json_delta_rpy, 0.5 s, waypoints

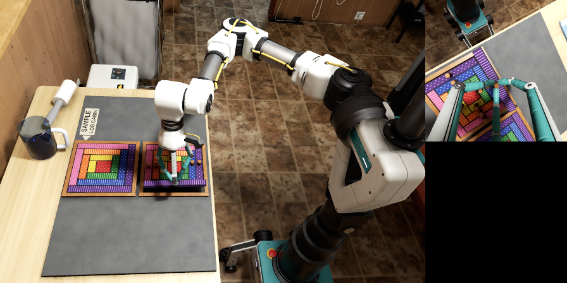R 506 -112 76, -6 21 -98, 87 49 5, 9, tips 0 -10 200, 10 6 200, -10 6 200. Base. Camera 530 456 953, -13 -63 -77, -99 7 11

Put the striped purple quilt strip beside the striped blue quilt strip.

{"arm": {"position": {"x": -0.4, "y": -0.8, "z": -27.5}, "rotation": {"roll": 0.7, "pitch": 0.3, "yaw": 0.5}, "grip": 0.00, "thumb": {"thumb_x": 0.0, "thumb_y": 3.9, "thumb_z": -1.2}, "index": {"index_x": -6.5, "index_y": -3.7, "index_z": -2.3}, "middle": {"middle_x": 5.4, "middle_y": -2.9, "middle_z": -2.0}}, "base": {"forward": -0.1, "left": 0.2, "turn_left": 0.0}}
